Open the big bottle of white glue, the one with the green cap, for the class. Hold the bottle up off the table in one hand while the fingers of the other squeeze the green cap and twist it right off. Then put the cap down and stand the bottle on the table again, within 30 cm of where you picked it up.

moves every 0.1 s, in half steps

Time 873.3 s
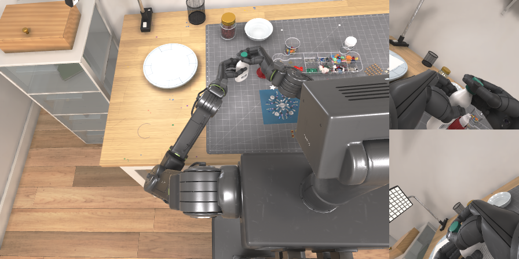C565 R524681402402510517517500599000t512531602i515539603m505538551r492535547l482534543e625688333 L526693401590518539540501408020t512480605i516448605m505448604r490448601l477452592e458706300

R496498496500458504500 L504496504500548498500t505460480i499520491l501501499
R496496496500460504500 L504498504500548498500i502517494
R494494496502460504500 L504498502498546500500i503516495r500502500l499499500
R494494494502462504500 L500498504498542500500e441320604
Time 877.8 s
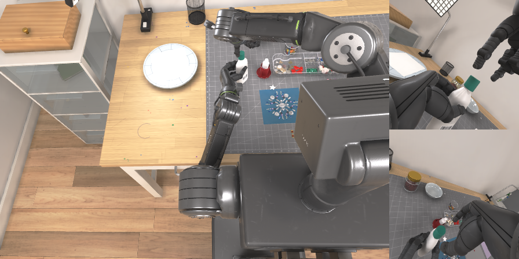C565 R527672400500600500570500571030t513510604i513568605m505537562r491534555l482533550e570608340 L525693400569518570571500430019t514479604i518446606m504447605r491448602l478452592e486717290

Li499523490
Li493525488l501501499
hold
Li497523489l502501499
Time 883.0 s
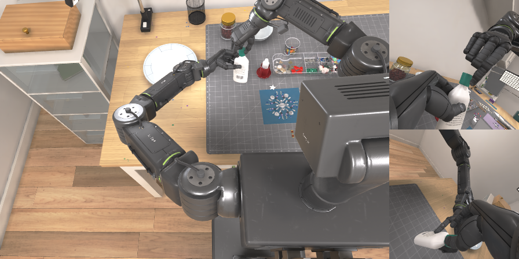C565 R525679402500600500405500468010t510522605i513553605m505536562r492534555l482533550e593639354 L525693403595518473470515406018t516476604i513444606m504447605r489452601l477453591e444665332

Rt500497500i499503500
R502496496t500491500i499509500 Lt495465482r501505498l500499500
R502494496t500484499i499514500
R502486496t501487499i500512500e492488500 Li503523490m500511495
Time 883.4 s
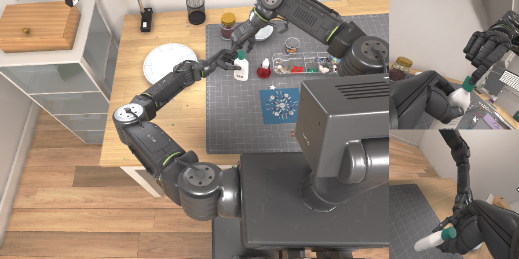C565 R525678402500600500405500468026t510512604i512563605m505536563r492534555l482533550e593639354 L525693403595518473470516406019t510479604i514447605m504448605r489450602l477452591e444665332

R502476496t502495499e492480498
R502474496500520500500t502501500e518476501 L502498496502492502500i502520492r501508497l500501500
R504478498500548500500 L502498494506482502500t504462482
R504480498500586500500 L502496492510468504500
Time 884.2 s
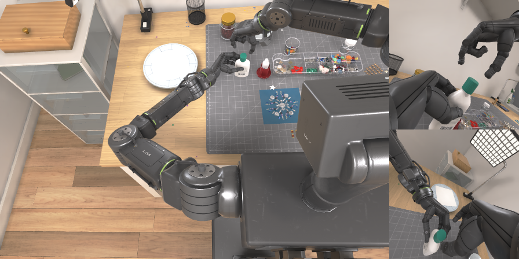C565 R526673402501600499420502560029t512510604i513568605m505536563r492534555l482533550e608621351 L526693403597524510503526404019t509479604i516447605m504448605r489449602l476451592e439675320

R502498500502640502500e441406470 L502498488516448506500
R504498502504642502500 L500500490516446506500
R504496504504644500500e414486491 L500500492516446506500t506462482m501510496r501509496l501500500
R504494504504644498500e410540511 L500500494516444504500
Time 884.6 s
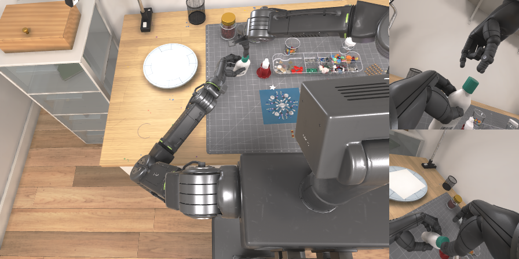C565 R526673402499600498493502600029t512510604i513568605m505536563r492534555l482533550e597608347 L526693402588526541530536412019t510480604i516447605m504448605r490450602l476451592e450698305

R504498502502642498500e392544505 L500500494516444504500
R504502500502630496500e369510476 L500500494514450504500
R502500496502612496500e353482449 L500500494512456504500t505461482m499509496r500507497l500501500
R498492496504576496500e386482448 L502498494508470502500
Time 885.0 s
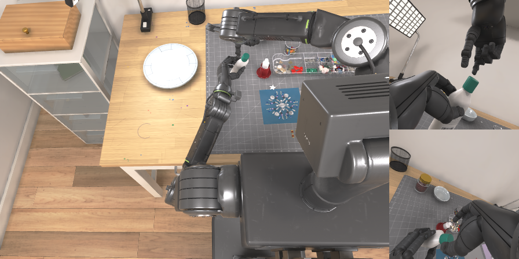C565 R527674403500600498563502578029t512510604i513568605m505536563r492534555l482533550e576611344 L525693402571524566553544427019t511480604i516447605m504448605r489450601l477452592e473714292

Re435494468
R500492498502514500500
hold
hold
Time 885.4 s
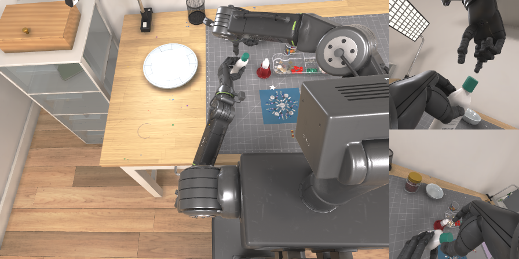C565 R526673403499600500571501571029t512510604i513568605m505536563r492534555l482533550e568610340 L525693402568524569556544430019t512479604i516447605m503448605r489450601l477452592e480716290

L502498496502500500500
hold
R504498496
hold
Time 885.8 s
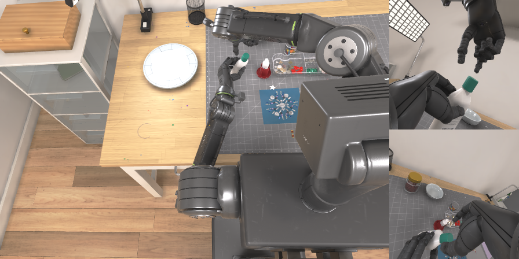C565 R526673403500600500571500571029t512510604i513568605m505536563r492534555l482533550e568610340 L525693402568523569556545430019t512479604i516447605m503448605r489451601l477452592e481716290

hold
hold
R504502494t500502500i500498500 L502498498494498494500
R504506494t500506500i500495500 L502498498486496486500
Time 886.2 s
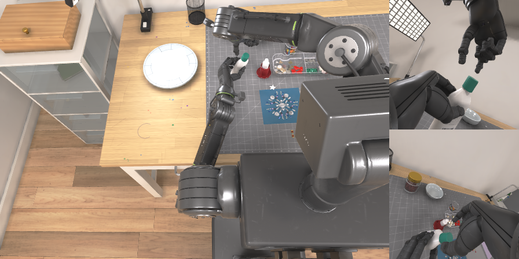C565 R527673403500600500571500571028t512511604i513567605m505536563r492534555l482533550e569610340 L525693402568523569557542429019t512479604i516447605m503448605r489451601l477452592e481717290

R506510494t501518498i501483498m500500498r500500498l500500499 L504498498479494477500
R506516494t500504500i500496500m500500499r500499500l499500500e508510508 L504496496475492473500e514500506
R506524494t500497500i500503500m500500501l500500501e510516512 L504496496477492475500e506498512
R504528496t500492501m500500501r500500501l500500501e508522514 L504498496481492479500e496496514
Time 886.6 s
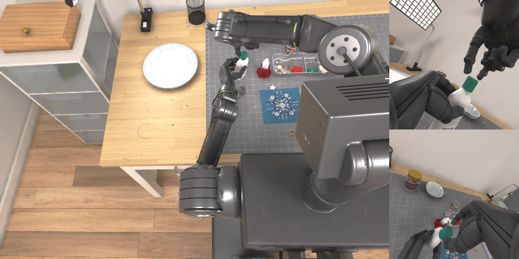C565 R527677402500600500571500571020t512517604i513562605m505536562r492533555l482533550e570611341 L526693402569523569565523428019t512479604i516447605m503448605r489450601l477452592e483717290

R502526496e506522512 L502498498488494488500
R502522496 L502498498494498494500
L502498498498500498500
hold
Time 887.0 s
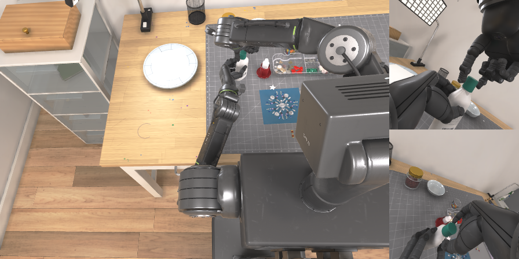C565 R527680402500600500571501571024t513514605i513565605m505536562r492534555l482533550e571613343 L526693402569522569567517428019t512479604i516447605m503448605r489450601l477452592e482716291

R502500498
Lt505462482r501507496l500499500
hold
hold
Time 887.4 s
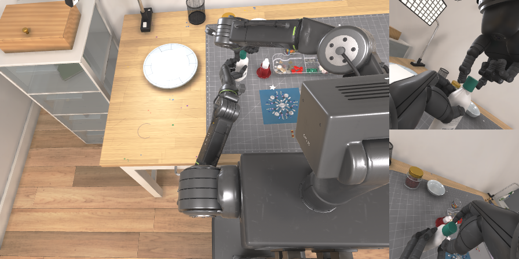C565 R527680402500600500571500571024t513514605i513565605m505536562r492534555l482533550e571614343 L526693402569522569567517428019t512479604i516447605m503448604r489451600l477452592e482716291

hold
R502498498t500506500i500495501 Lr501505498l500501500
R502498500t500512500i500490501
Ri500489500
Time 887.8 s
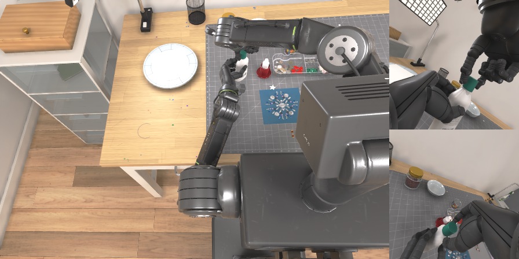C565 R527680402500600500571501571014t513521605i513559606m505536562r492534555l482533550e570614343 L526693402569522569567517428019t513479604i516447605m503448604r489451600l477452592e482716291

Rt501510498i501490498r500500499l500500499
Rt502522492i503478492m500500498r500500498l501500498
R502498498t504532485i506469485m500500497r500500497
Ri506470485l501500498
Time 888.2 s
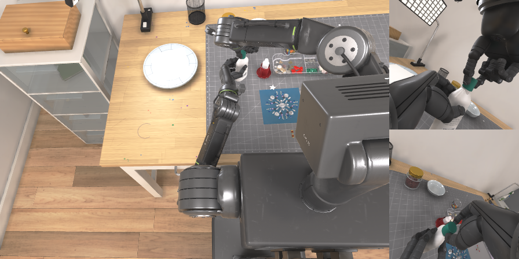C565 R527680402500600500571500571005t513527604i513553605m505536560r492534553l483533549e570614343 L525693402569522569567517428019t513479604i516446606m503448604r489451600l477452592e482716291

Rt504530485i506470484m500500497r500500498l501500498
Ri506471485r500500498
R502498498t503527487i505473486m500500497r500500498l500500498
Rt503524489i505475488r500500498l500500498
Rt502522491i504477490m500500497r500500498l500500498
Rt502520493i503479492r500500498l500500498
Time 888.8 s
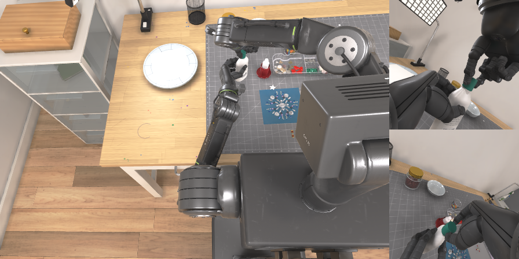C565 R527680402500600500571500571005t513527604i513554605m505536555r492534550l483533545e570614343 L526693402569522569567517428019t513479604i516446606m503448604r489451600l477452592e482716291

Rt501518493i503481493m500500498r499501498
R504498500t501517494i503483494m500501498l500501499
Rt501515495i503485495l500501499
Rt502513496r500501499
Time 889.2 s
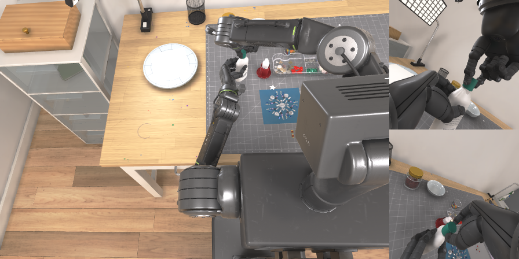C565 R527680403500600500571501571006t513527604i513554605m505537553r491535548l482534544e571614343 L526693402569522569567517428019t513479604i516446606m503448604r489451600l477452592e482716291

R502498498l500501499 Lt502462482m500508497l500499500
Rt501516494i502484494r500501499
Rt501518493i502482493r500501499
R502498496500490500500t502520492i503480492 L500498498500504500500
R502498496500472500500t503521491i504479491e534500513 L500498500500512500500
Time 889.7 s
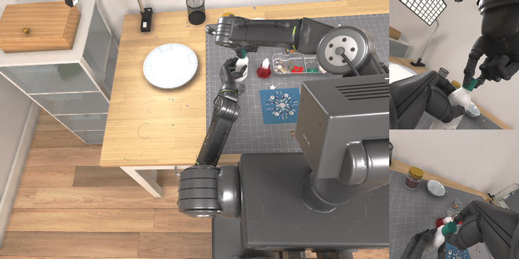C565 R527680403500600500570501572006t513527604i513554605m505537553r492536547l482535543e571614343 L526693402569522569567517427019t513479604i516446606m503448605r489451600l477451592e482716292

R504498498500450500500t502522492i504478491e565504524 L500498502502524500500
R504498500500428500500e595516535 L498498504502534502500
R504498500500412502500t502522491i503476490e611528537 L498498504504542502500
R502496500502404502500i502478490 L498496504504546502500t501463483i501522491l500501500
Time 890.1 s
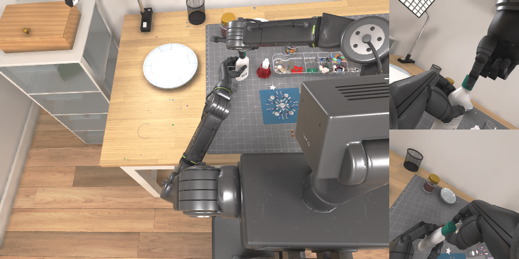C565 R528680403501600499538501593006t512527604i515554605m505537553r492536547l482535543e585615348 L526693402580522556553518417019t513479604i516446606m503448605r489451600l477451592e467711297

R502496498502402502500t504520492i502479491e601524519 L498496504502546500500
R502496498500404502500t504518493i504481493 L496496504502546500500
R504498500500404502500i502483494 L498496504502546500500i496520492m501509496
R504500500500404502500t506525490i499480491 L498496504502546500500
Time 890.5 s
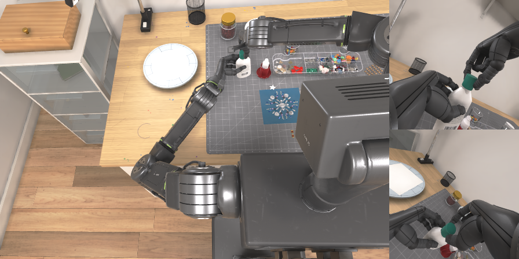C565 R528680403501600500480501598007t510525604i516551605m505537553r492536547l482535543e601619351 L526693403593521531528519406019t514479604i523446606m503448605r489450601l477452592e448696307

R504500502500402502500t507528488i501478490 L498496506502546500500
R502500502500402502500t506526490i502480491 L494496508504544500500
R502498502500404502500 L492496508504544502500
R502498500500404502500t506524490 L492498508502544502500
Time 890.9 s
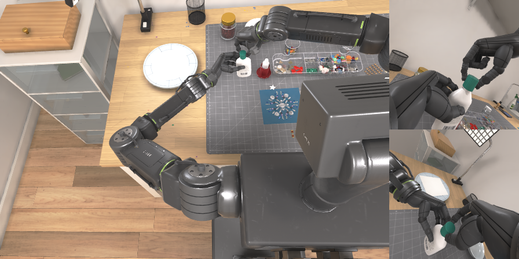C565 R528680404501600500428501570006t512527604i520552605m505537553r492536547l482535543e610627352 L526693404598519506502521402019t512479604i522446606m503448605r489449601l477452592e439674322

R500498500500404502500t506525489i498478489 L496498506502546502500
R500500500498402504500t507527488i497474487 L500498506502546502500
R500500498498402502500t508528486i499471484e444550510 L502498506502546502500
R500500498498402502500t505526488i504474488 L504498504502546500500
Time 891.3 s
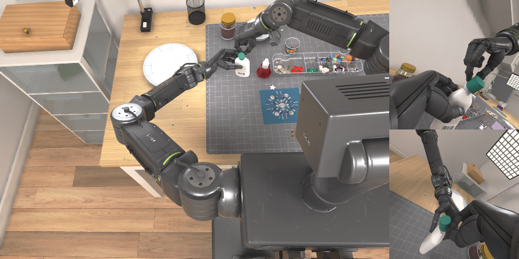C565 R528680404501600500402501518000t517537601i515543602m505537553r492536547l482535543e607638354 L525693404596520480475522406019t512479605i522447606m503448605r489449601l477452592e443663332

R498498496500408502500t498513494i502487494l500501500e404518503 L504498504500544500500t504462482i495519492r501507497l500499500
R498500494498418502500t493488504i498510504m500499509r500498508l501498507 L506496502500538500500
R500494494500440502500e402476491 L506496500500528502500
R500492492t496490503i498510503
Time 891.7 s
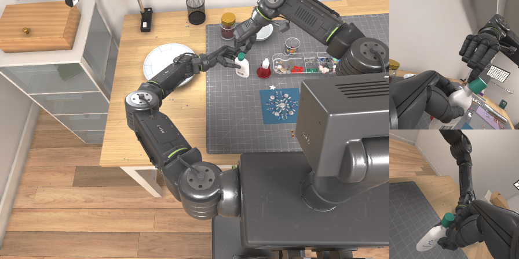C565 R527680404500600499405499469000t514531603i514547604m505536559r492534553l482533548e591639354 L525693404589519458454522414019t510480605i517448605m503448605r489449600l477451592e452661340

R502488494502488500500i498509502m500500502r500500502 L504496498500506500500t506461482l500502499
Rm500500501r500500501l500500501
hold
Ri500498500
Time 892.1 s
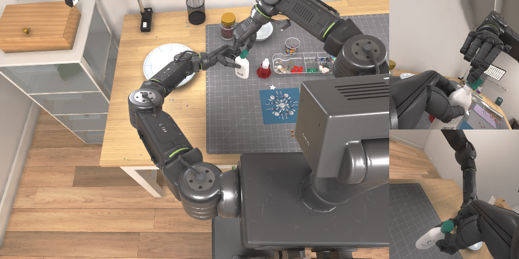C565 R527679404500600500407499464007t513526604i512556606m505536562r492534555l482532550e588636353 L526693404587519455452522415019t512479605i517447605m503448605r490450600l477453591e453661341

Rt500499500i500498499
Rt500493500i500504499 Lt504462482i500520492
Rt500490500i500508500
Rt500492500
